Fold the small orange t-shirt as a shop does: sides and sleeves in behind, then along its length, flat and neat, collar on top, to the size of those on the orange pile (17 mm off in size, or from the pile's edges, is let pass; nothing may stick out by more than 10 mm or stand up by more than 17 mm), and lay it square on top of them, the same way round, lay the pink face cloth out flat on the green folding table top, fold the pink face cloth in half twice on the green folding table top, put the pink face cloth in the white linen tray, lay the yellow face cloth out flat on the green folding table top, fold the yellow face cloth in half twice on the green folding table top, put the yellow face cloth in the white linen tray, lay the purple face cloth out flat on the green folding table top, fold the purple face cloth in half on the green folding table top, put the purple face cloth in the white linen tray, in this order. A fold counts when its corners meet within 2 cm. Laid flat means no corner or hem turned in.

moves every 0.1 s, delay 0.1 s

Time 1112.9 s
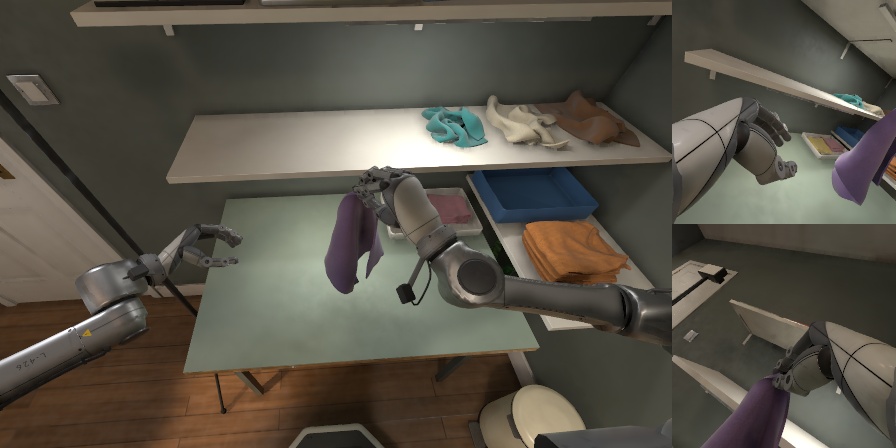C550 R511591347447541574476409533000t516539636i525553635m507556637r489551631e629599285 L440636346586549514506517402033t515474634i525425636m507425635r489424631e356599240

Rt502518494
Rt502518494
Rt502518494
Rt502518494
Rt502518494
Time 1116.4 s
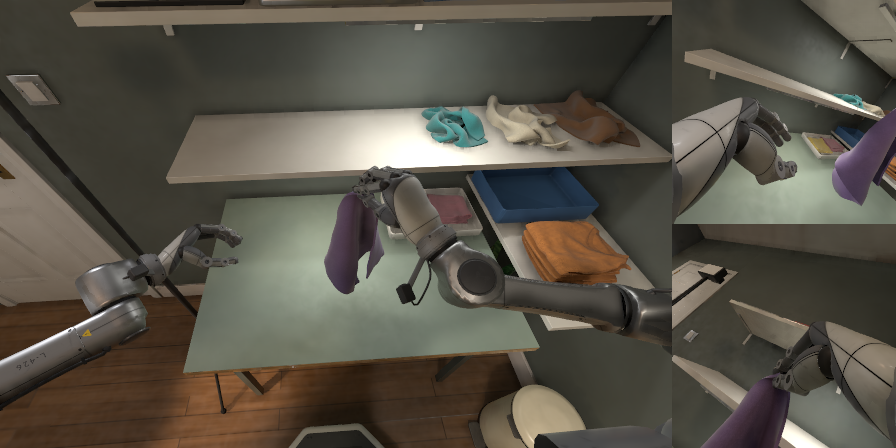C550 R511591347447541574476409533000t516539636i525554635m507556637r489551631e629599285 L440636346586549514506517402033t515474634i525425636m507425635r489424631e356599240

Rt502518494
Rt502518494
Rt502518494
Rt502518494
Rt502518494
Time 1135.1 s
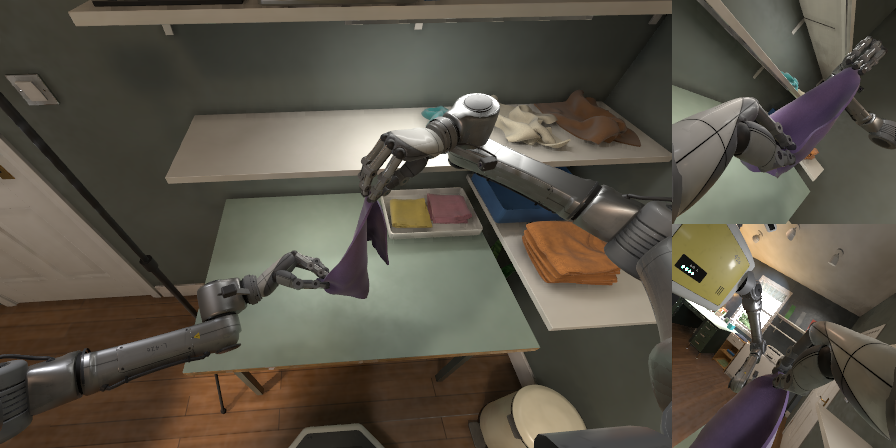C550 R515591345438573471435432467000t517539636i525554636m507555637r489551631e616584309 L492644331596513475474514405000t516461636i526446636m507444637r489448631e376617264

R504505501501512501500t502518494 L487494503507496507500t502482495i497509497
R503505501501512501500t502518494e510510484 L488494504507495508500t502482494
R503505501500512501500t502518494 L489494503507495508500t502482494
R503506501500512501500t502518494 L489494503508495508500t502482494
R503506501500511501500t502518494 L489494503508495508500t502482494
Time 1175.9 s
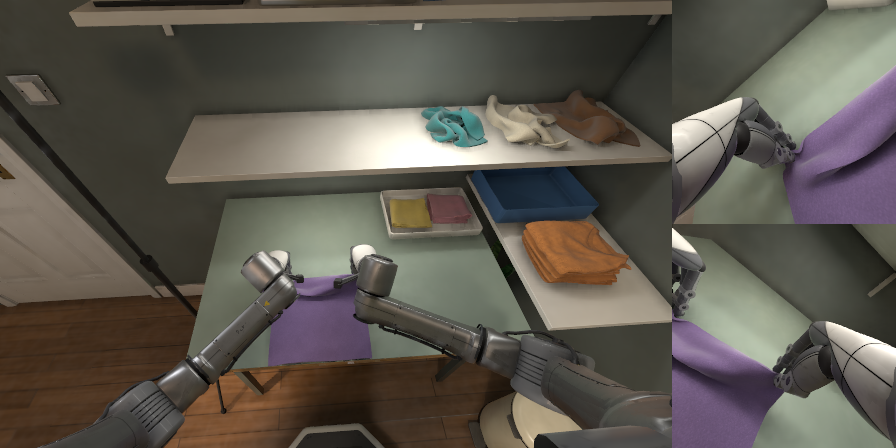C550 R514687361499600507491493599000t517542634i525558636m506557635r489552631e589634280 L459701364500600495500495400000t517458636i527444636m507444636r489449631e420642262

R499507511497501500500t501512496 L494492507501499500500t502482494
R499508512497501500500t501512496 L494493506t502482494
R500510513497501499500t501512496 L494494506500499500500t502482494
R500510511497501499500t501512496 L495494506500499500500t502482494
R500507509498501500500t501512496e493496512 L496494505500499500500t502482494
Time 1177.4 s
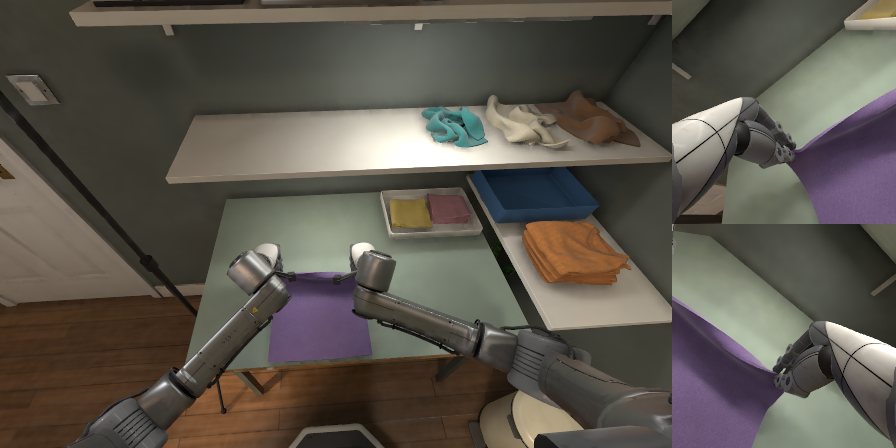C550 R514688363500600505491495599000t517542634i525558636m506557635r489552631e588633282 L455687362500600505505505400000t517458636i527444636m507444636r489449631e415642255

R500495491503500500500t501512496 L500495490503500500500t502482494
R500496493502500500500t501512496 L501496493502500500500t502482494
R500498496t501512496 L500498496t502482494
R501499498501500500500t501512496 Lt502482494
R500499499t501512496 L500499499t502482494
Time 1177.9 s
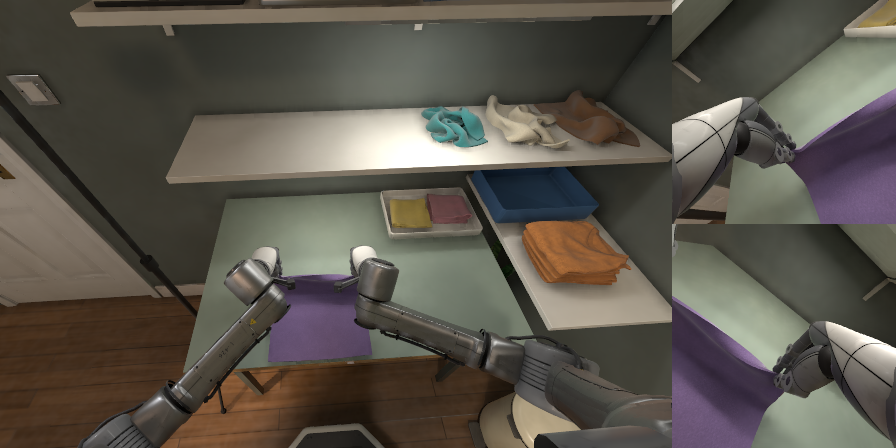C550 R514685359499599510490490599000t517542634i525558636m506557635r489552631e590634278 L455684358500599510505510401000t517458636i527443636m507444636r489449631e415643250

Rt501512496 Lt502482494
R500499499t501512496 Lt502482494
R500499498t501512496 L500498498t502482494
R501496494502500500500t501512496 L500496494502500500500t502482494
R501493490504500501500t501512496 L501494488504500500500t502482494
R501490484506499501500t501512496e509502489 L501492482506501500500t502482494
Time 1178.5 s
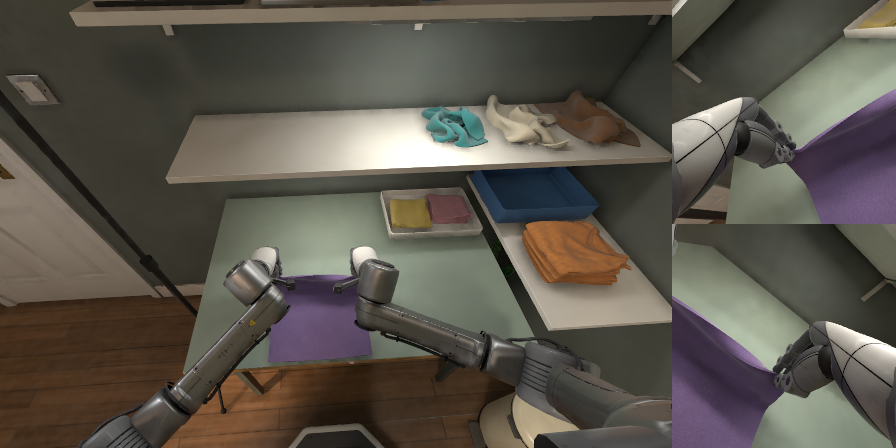C550 R514685358499599511491488599000t517542634i525558636m506557635r489552631e590635276 L455684357500599511505511401000t517458636i527443636m507444636r489449631e414644249

R501490480507499501500t501511496 L501491478507501500500t502482494
R501491479508499501500t501511496 L501492477508501500500t502482494
R501492479508500501500t501511496 L501494477509501500500t502482494
R501494479508500501500t501511496 L501497477509501500500t502482494e498500469
R501497479509499501500t501511496 L501498477509501500500t502482494
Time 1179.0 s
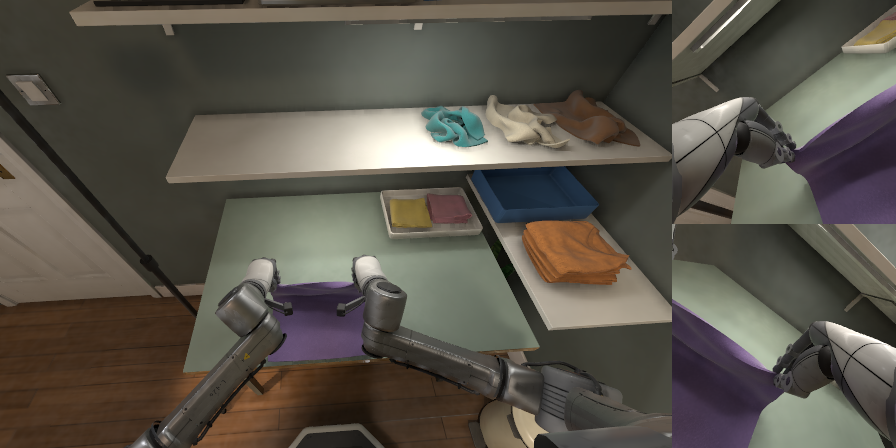C550 R515680349497597525490475596000t517542634i525558636m506557635r489552631e595637267 L456679347500597525503525403000t517458636i527443636m507444636r489449631e413645234

R501499479509499501500t501511496 L501499477509501500500t502482494
R502500479509499502500t501511497e507502477 L501500477510501500500t502482494
R502502478510499502500t501511497e508501477 L501502476511501500500t502482494
R502505477511499502500t501511496e506501475 L501504476511501500500t502482494
R502507477512499502500t501511496e505501475 L500506477512500500500t502482494
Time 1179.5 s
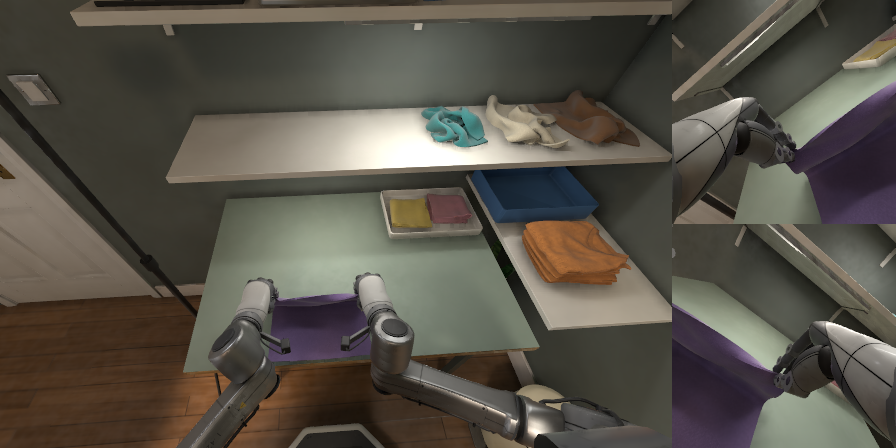C550 R515679340494592539489461591000t517542634i525558637m506557635r489551631e599638254 L456678337500592540501540408000t517458636i527443637m507444636r489449631e416644214

R502509478512499501500t501511496e504500478 L500508477512500500500t502482494e534494457
R501510478512499501500t501511497e503500482 L501510476512501500500t502482494e528493463
R501511479511499502500t501511497 L502513476511501500500t502482494e500492477
R501511480509499502500t501511497m500496498 L502516477508501499500t502483494e469492493
R500511481508499501500t501510497 L500514480508502499500t502483494e454492505
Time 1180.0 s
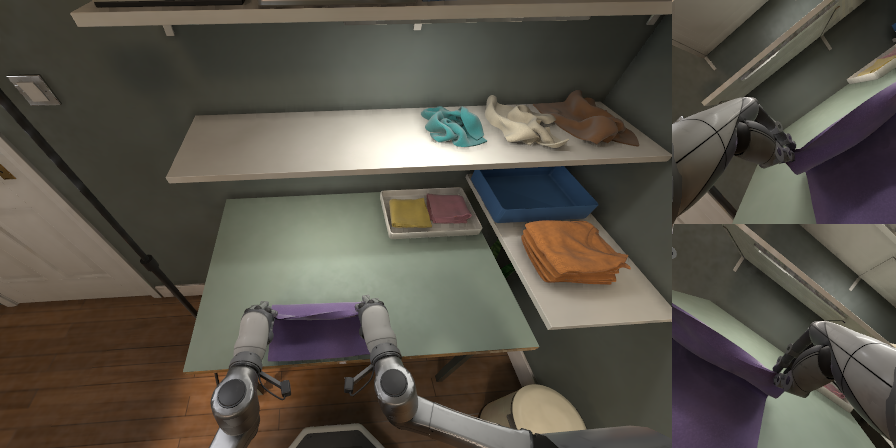C550 R516683328491580559489440579000t517543634i525559637m506558636r489551631e600638243 L456682324499580560500560420000t517457636i527443636m507444636r489449631e426641195

R500512482508499501500t501510496 L499513481508502499500t502483494
R500513482508499501500t501510496 L500514482508501499500t502483494
R501515483507499501500t501510497 L501515482507501500500t502483494
R502516484506499501500t501510497 L501515483506501500500t502483494
R501515486505499501500t501510497 L500514485505501500500t502483494
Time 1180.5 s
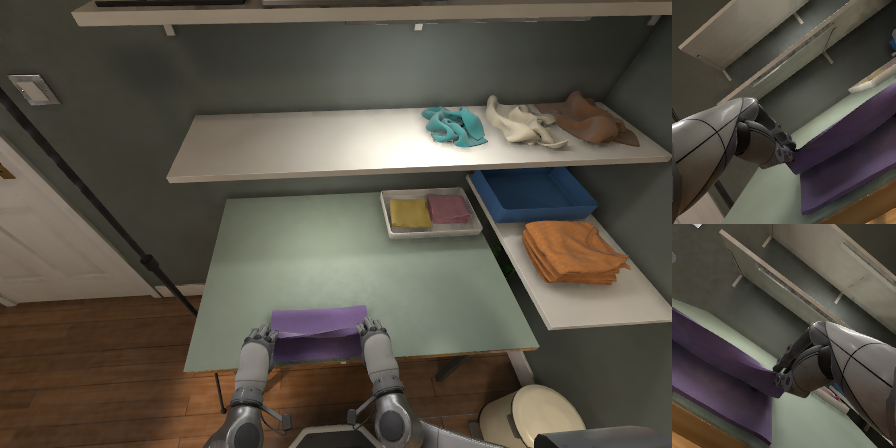C550 R516690319488570571489428569000t517543634i525559637m506558636r489551631e601639239 L457690314501570571499571430000t517458636i527443636m507444636r489449631e408637198

R501513488504500500500t501510497 L500514488505501500500t502482494
R500510491503500500500t501510497 L501511491t502482494
R500508494t501510497 L501508493502500500500t502483494
R501504497t501510497 L500504496t502483494
Rt501510497 Lt502483494
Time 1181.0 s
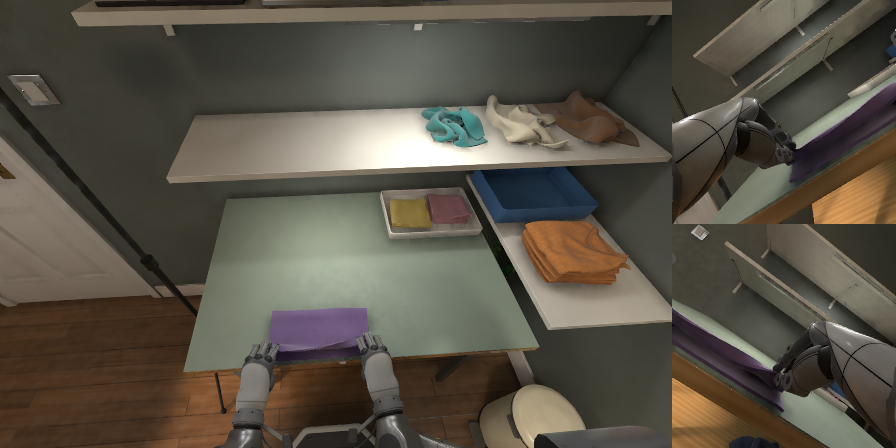C550 R517696313487564576489423563000t517543634i525559637m506558636r489551631e598640239 L458696308502564577499577436000t517458636i527443636m507444636r489449631e405638201

Rt501510497 Lt502483494
Rt501510497 Lt502483494
Rt501510497i498488496 Lt502482494
Rt501510496 Lt502482494
Rt501510496 Lt502483494
R500500500t501511496 Lt502483494
Rt501511496 Lt502482494
Rt501511496 Lt502482494
Rt501511496 Lt502483494
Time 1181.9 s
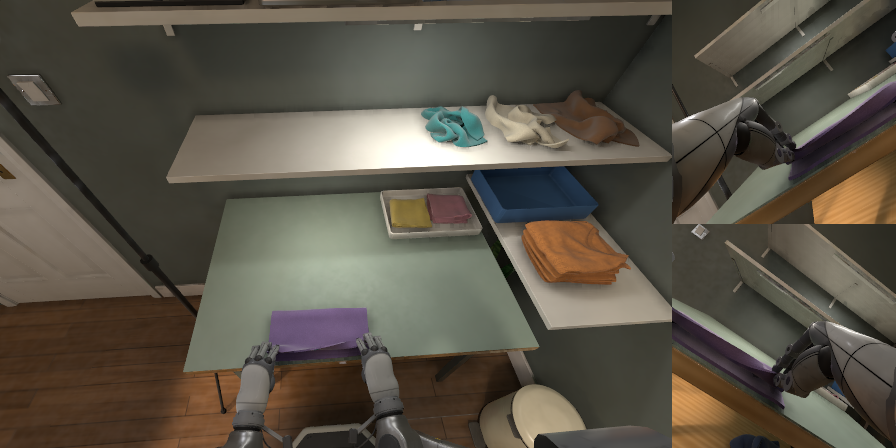C550 R517697313487565575489424564000t517542634i527557637m506557636r489551631e598640239 L457696308502564577499577436000t517458635i527444636m507444636r489449631e405638201

Rt501511496 Lt502483494
R500499500t501509497i497492497m500498498r500502500 Lt502485495i497508497m500503498r500498501
R500499501t499500499i498501499m500505499r500510501 L500499501t500497498i498498499m500494499r500490501
R500498501t498489500i500514500m500514500r500517501 L500498501t498510499i500486501m500486500r500482501
R500497499t498485501i500516500m500515501r500521501 L500497499t498515499i500483500m500484500r500481500
R501496496t498486501i500514499r500513499 L500497495t497516500i499485499m500488500
R502497492t499494500i499505499r500506499 L500497492t499508500i499494499r500493499
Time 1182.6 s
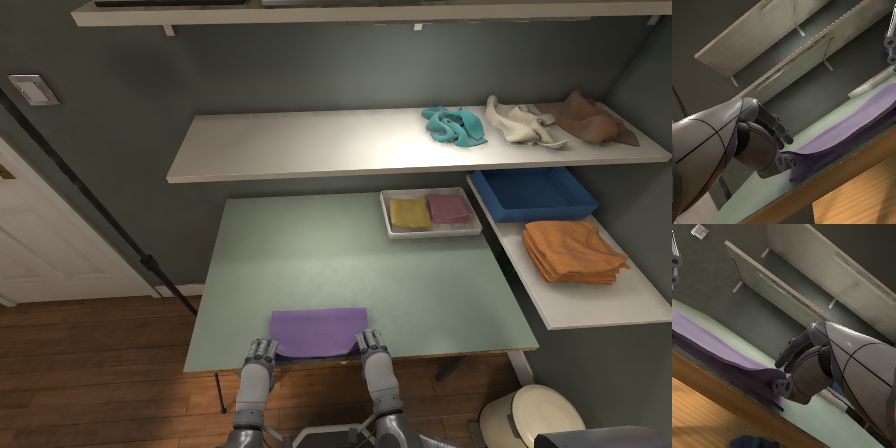C550 R517696313487565575489424564024t515531634i526571636m506571636r489571632e598640239 L457696308502564577499577436023t515468634i526429637m507429636r489430632e405637201

R502498488501500500500 L500498489i499499499
R502499486 L500499486r500499500
R502500485 L500499484
R503499484 L500499484e500495488
R503497484 L500497485
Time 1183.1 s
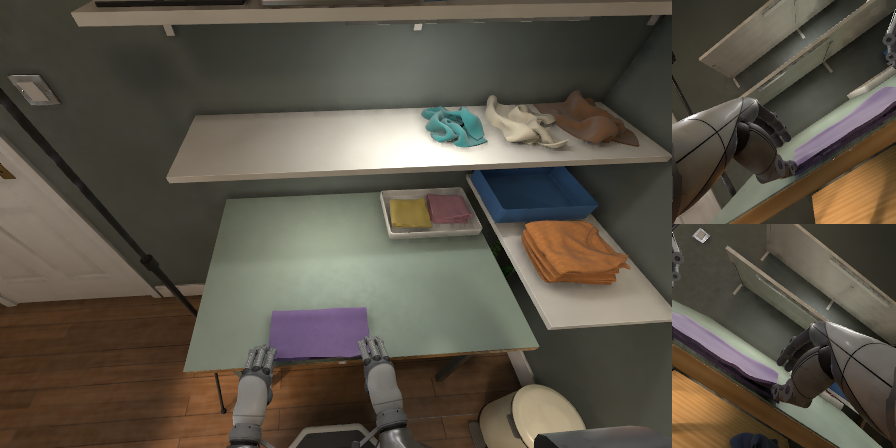C550 R518695307487564576489423563030t515528634i525574635m506573636r489574631e599639235 L457695301502564577499577436031t515473634i524426635m507426635r489426631e404636197

R503495485 L500495485
R502492488 L500492487
R501489491 L500489491
R501489494 L499489494
R501492498 L500492498
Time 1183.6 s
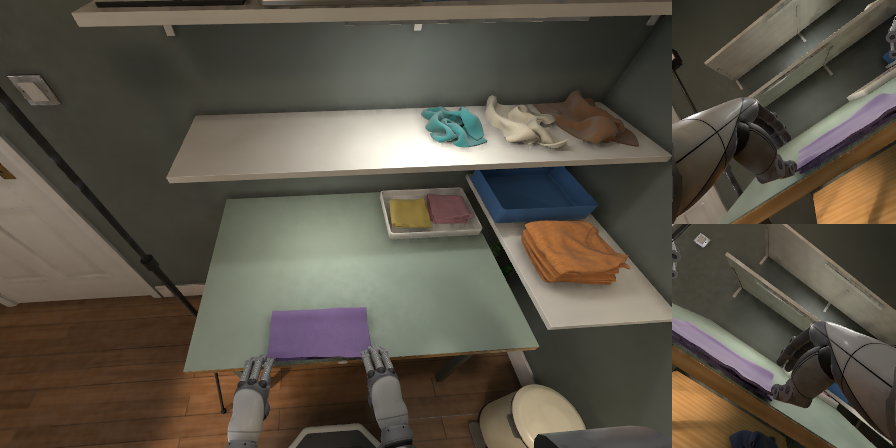C550 R519691300487564576489423563030t515528634i525574635m506573636r489574631e602638231 L457691295502564577499577436031t515473634i524426635m507426635r489426631e403632191

R500495500 L500496500
hold
hold
hold
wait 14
R500502501498499500500t499497500i500503500m500504499r500503500 L501502502498501500500t500503500i500497500m500497500r500496500
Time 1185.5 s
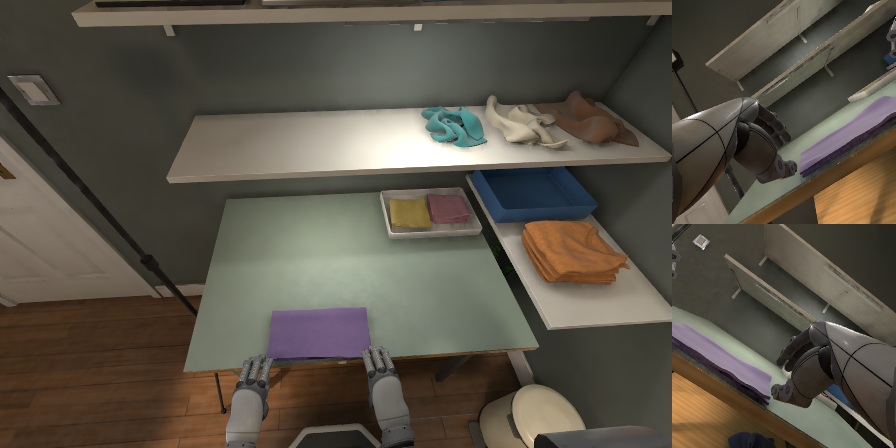C550 R519690300487564576489423563030t515528634i525574635m506574636r489574631e603637230 L457690295502564577499577436031t515473634i524426635m507426635r489426631e402632190

R499504502496498499500t499493500i500507500m500507499r500507500 L502504504496502500500t499506500i500493500m500493500r500493500
R499506503495498499500t498491500i500510500m500510500r500510500 L502506506495503500500t499509500i500491500m500491500r500490500
R499507504494498499500t498489500i500511500m500510500r500511500 L502507506494504501500t498510500i500490500m500490500r500490500
R499508505492497499500t498490500i500509500m500510500r500509500 L502508507492504501500t498510500i500491500m500491500r500491500
R499508505491497498500i500506500m500506500r500506500 L502507507491504500500r500494500
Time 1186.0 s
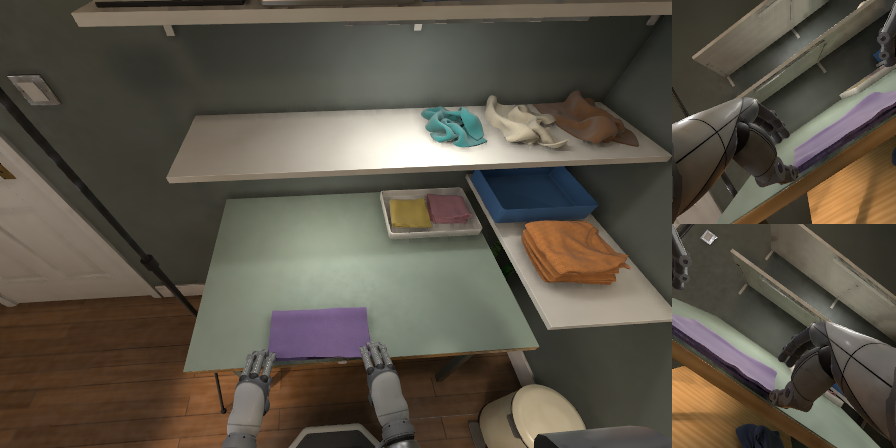C550 R519693301486570570486428568050t513518634i525584636m506584635r489585631e604637231 L458693297505570571495572430049t513482634i525416635m507416635r489415631e401632192

R500508506489497497500 L502507507489503501500
R499507506488497497500 L501507508488503502500e514502492
R498507505488497497500 L502507507488503501500
R498507505490497498500 L502507506489503501500
R499508505494498499500 L501508505493502501500
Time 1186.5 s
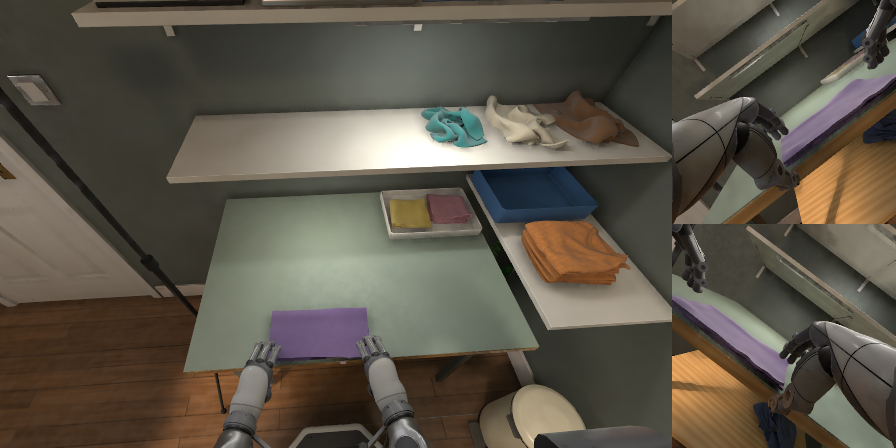C550 R518698304486583554479445581062t512512634i525590636m506590635r488591631e606636233 L459698301507583555489555417062t512488634i525411635m507410635r488410631e406633190

R499509504497499499500 L501509504
R499510503 L501510502
R499511501 L499511501
R499510500e497502506 L499510500
R500508499 L500508500
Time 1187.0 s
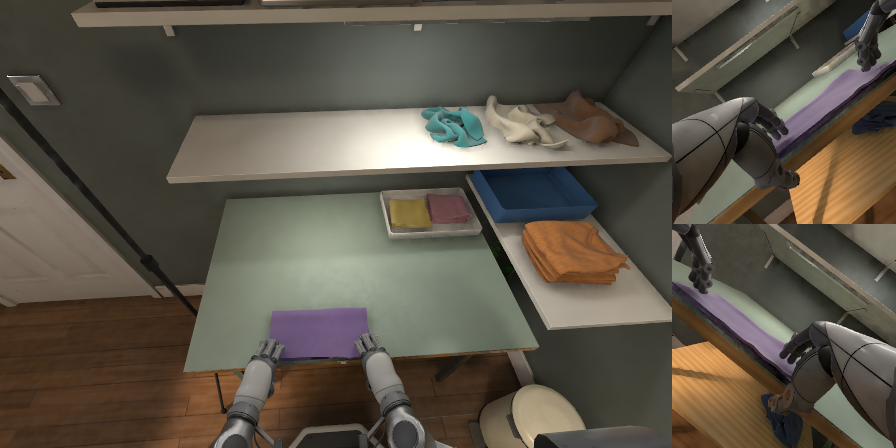C550 R517703306487587548477450583062t512512634i525590636m506590635r488591631e605636235 L460703302508587549487550414062t512488634i525411635m507410635r488410631e408635192

R501506499 L500507499
R500505499 L500505499
hold
R500502499500500500500i500499500
R500502498501500501500 L501502498501500500500
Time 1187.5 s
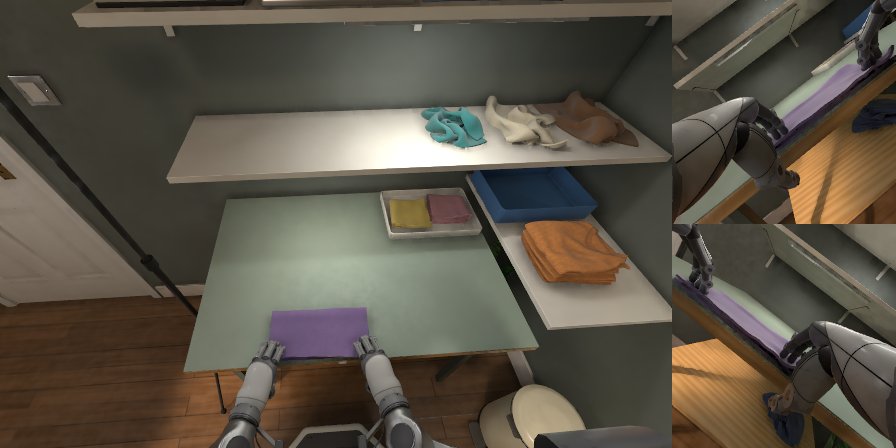C550 R517707306486586549477450583063t512512634i525591635m506591635r488591631e604637237 L460707303508586550487551415063t512488634i525410635m507409635r488409631e407636195

R500503496503500501500i500498500 L501503495503500500500
R501504494505500501500m500497500 L501503494505500499500i501501500
R501503492506500501500i500497500 L501503492506500499500
R500503492506500502500i500496500m500495500 L500504492506500499500m500504499
R500503491506500502500i500495500m500494500 L501503492506500499500i500503500
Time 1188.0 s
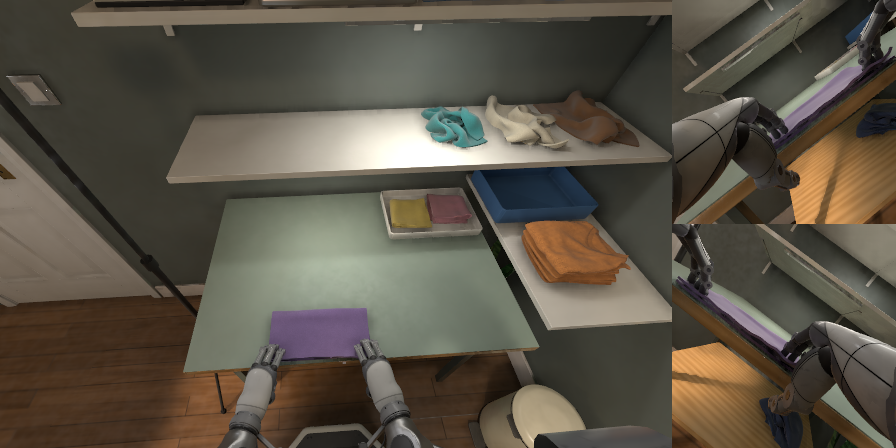C550 R518708304485582555478443579065t512511634i525592635m506593635r488591631e603637236 L460707300508582556488557419065t512489634i525408635m507407636r488409631e403635198

R501504491506500502500 L501503491506501499500m499505499
R501504492506500502500i500495500m500494499 L500503492506501499500i500504500
R500504493506500501500 L500504493506500499500
R500503493506500501500m500494499 L501504493506500499500i499503500
R500502494504500501500 L501502495505500499500m500504500
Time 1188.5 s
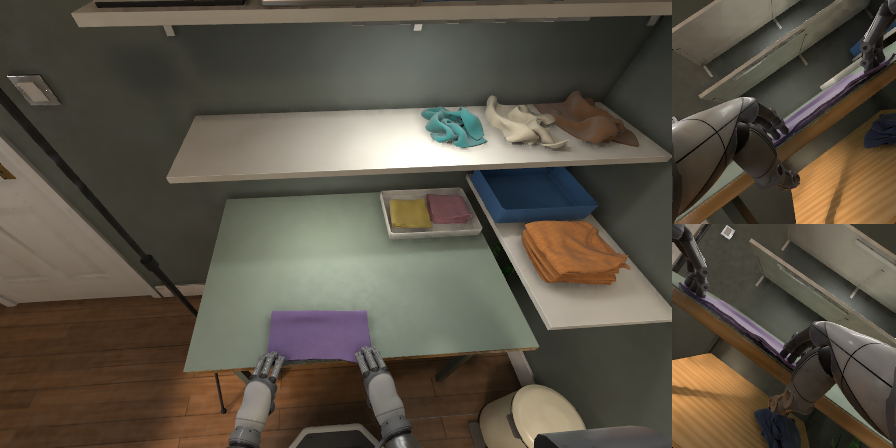C550 R518709301482575564480434572064t512511634i525590635m506591636r488591631e600639236 L460709298510575565489566426063t512489634i525409635m506409635r488409631e400636202

R500502496502500501500 L501501497503500500500i499503500
L501501498501500500500
Lm501503500
hold
hold
R500498501501499500500t501503500i500496500m500495500r500496500 L500496499
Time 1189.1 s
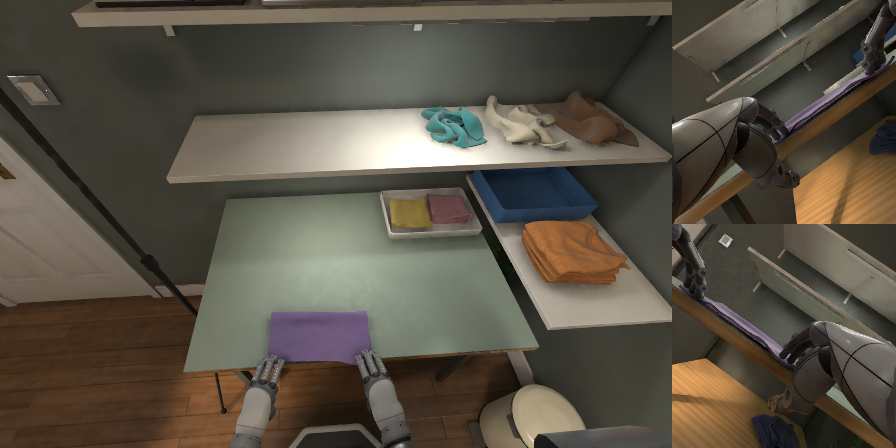C550 R517709300481570568481429568062t512511634i525589635m506590635r488591631e599639236 L460709296510570570490571430062t512489634i524411635m506410635r488409631e401636203

R499495503502499501500t501505500i500495500r500495500 L500491500499500500500
R499495504503500501500i500495500m500495500r500495500 L500489505496500501500i501500500
R499495504503500501500t501504500i500495500m500495500r500495500 L500489508492500501500i501498500m500499500
R499495503503500501500t501504500i500495500m500495500r500495500 L499490510489500501500i500498500m500497500e505497485
R499495502503500501500t501504500i500495500m500495500r500495500 L499493511488500502500
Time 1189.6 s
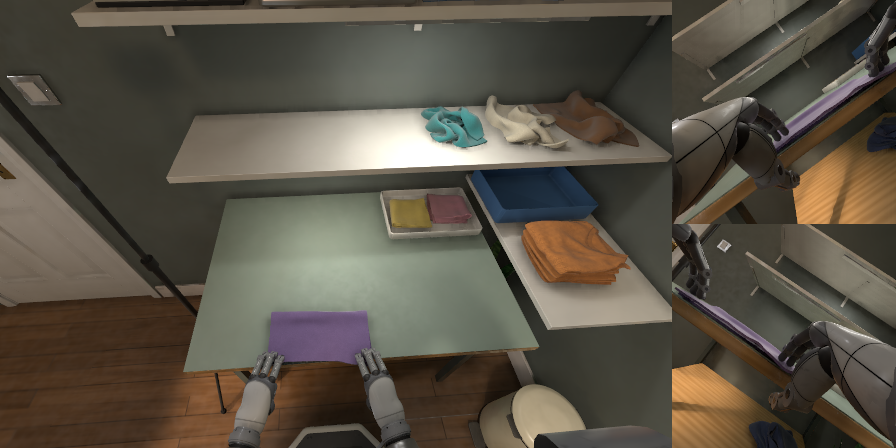C550 R517707302480567571482426565051t513516634i525583636m506583635r489585631e599639238 L460705298510575565489566425060t512489634i525411635m507413635r488409631e400635200

R499495502503500501500t501504500i500495500m500495500r500495500 L500498510489500502500
R499495503503500501500t501504500i500495500m500495500r500495500 L500501508492500501500
R499496503504500501500t501504500i500495500m500495500r500495500 L500505504495500501500
R500496502504500501500t501504500i500495500m500495500r500495500 L499507502497500501500
R500496501503500501500t501504500i500495500m500495500r500495500 L500506500
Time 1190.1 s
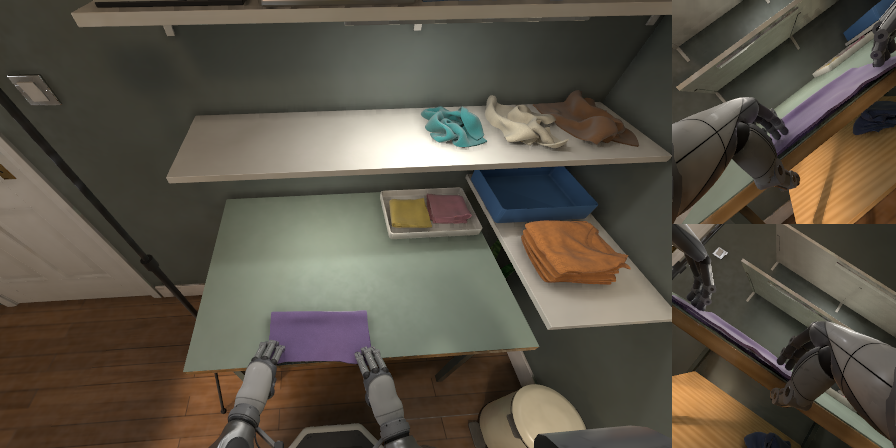C550 R516704303479562575483422560036t514522634i525575636m506575635r489577631e598640239 L460706302508586550487551415062t512489634i525410635m507410635r488409631e406636195

R500498499503500501500t501504500i500495500m500495500r500495500 L500504500
R500499499503500501500t501504500i500494500m500495500r500495500 L500503499
R500499499503500500500t501504500i500494500m500495500r500495500 L500503499
Rt501504500i500494500m500495500r500495500 L500504498501500500500
Rt501504500i500494500m500495500r500495500 L500504496503500499500
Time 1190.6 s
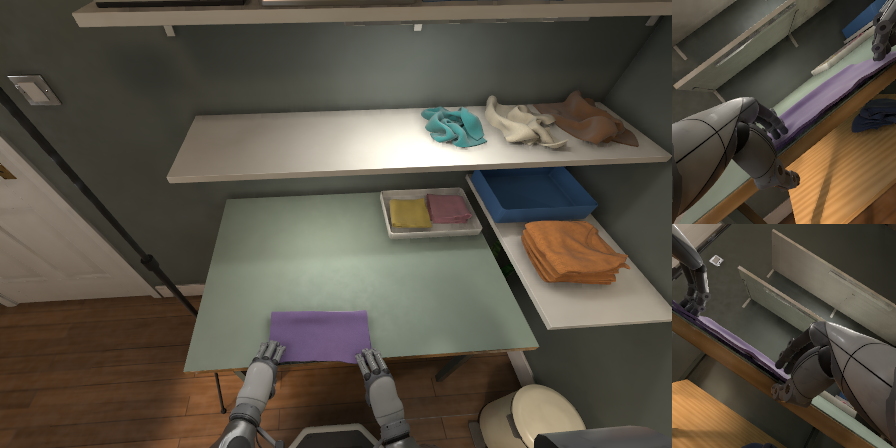C550 R516703304478558579484418555022t515528634i525566636m506567635r489569631e597640240 L460707303507586550487551415063t512489634i525409635m507409635r488409631e407636196

Rt501504500i500494500m500495500r500495500 L500504494503500499500i501502500
Rt501504501i500494500m500495500r500495500 L500504493503500499500
Rt501504501i500494500m500495500r500495500 L501504493504500500500i500504500m499505500
Rt501505500i500493499m500495500r500495500 L501504492504500500500i500505500
Rt501507500i500494499m500495500r500495500 L500504492505500499500i500506500m500507500
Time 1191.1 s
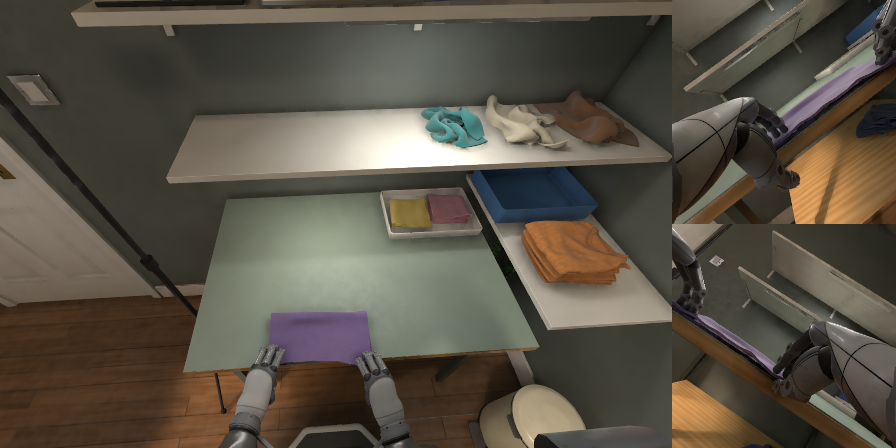C550 R516703303478558579484418555008t516534635i525557636m506559636r489561631e597640239 L460708301508582557488557419066t512489634i525407635m506406635r488409631e402635198

Rt501507500m500494500r500494500 L500504492506501499500
Rt501507500i499496499m500494500r500494500 L500505492506501499500i500507500m500508499
Rt502509499i499497499 L501504492506500499500m500508499r500501500
Rt501508498i498495498m500497498 L501504492505500499500m500509499
Rt502513496i498493497m500495497 L501504493504501499500i499507500
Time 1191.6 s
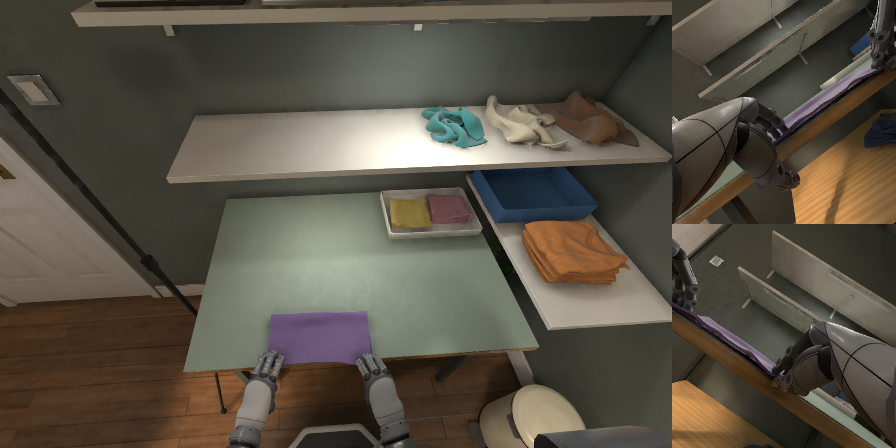C550 R516703303478557579484418555000t516538636i526554636m507554637r489552632e597640239 L460709298509575566489567426064t512489634i525408635m506408636r488409631e400636202

Rt502517494i497490496m500493496 L501503495503501500500m500508499
Rt502517494 L500503496502500500500m500508499
Rt502516495
Rt502516495
Rt502516495
